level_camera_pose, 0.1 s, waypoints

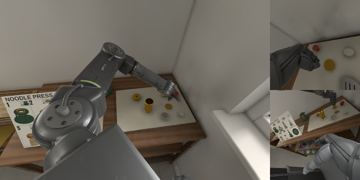R 135 485 -6, -89 42 -16, 2 38 92, 81, tips 13 -10 103, 18 89 104, 3 89 105, -11 90 102, -24 88 86. L 222 578 458, 0 100 1, -62 1 -79, 1, tips 13 -31 105, 17 -44 106, 3 -46 105, -10 -43 103, -23 -44 92. Base. Head 50 47. Camera 1500, 0 73 68, 100 0 0
R534621249411542484502538592081t500500500i500500500m500500500r500500500l500500500 L556645364500600501438501421001t500500500i500500500m500500500r500500500l500500500 B500500500 E500500

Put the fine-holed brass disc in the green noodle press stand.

R534621249411543484502539592081 L558648364500600500438501421048t500524500i500472499m500475500r500472500l499473500 B501500500 E499500
